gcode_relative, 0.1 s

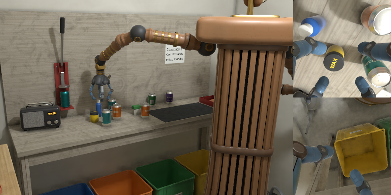R 506 -100 -6, -1 0 -100, 34 94 0, 50, tips 0 -35 179, 146 0 158, 0 35 179, -146 0 157. L 163 985 176, 0 0 -100, 42 -91 0, 82, tips 0 51 179, 51 0 179, 0 -51 179, -51 0 179. Base. Camera -1825 310 739, 95 16 -26, 17 -99 1

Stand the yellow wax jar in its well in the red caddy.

T1 G91 G1 X-1.3 Y2.5 Z0.9 A-0.2 B-0.1 C0.0 S49.5
T2 G91 G1 X-1.5 Y3.0 Z-2.5 A-0.2 B-0.1 C0.0 S81.5
M100 (base) -12.0 14.6 0.1
